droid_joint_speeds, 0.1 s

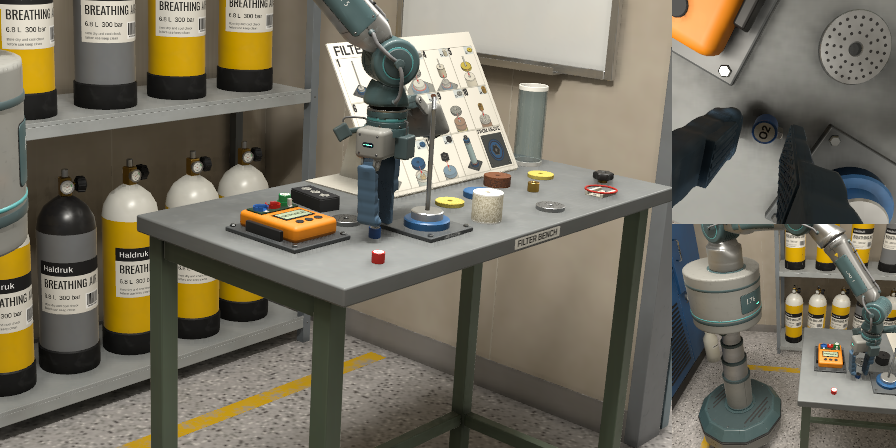R joints 6 74 63 0 43 45, 714 -76 33, -1 0 -100, 78 63 0, 32. Torso joints 333. Base. Camera -14 -1642 511, 37 89 -28, 93 -37 4

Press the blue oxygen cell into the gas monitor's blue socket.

[0.00, 0.10, -0.08, 0.00, -0.02, 0.00, 0.65, 0.000, 0.000, 0.000, 0.00]
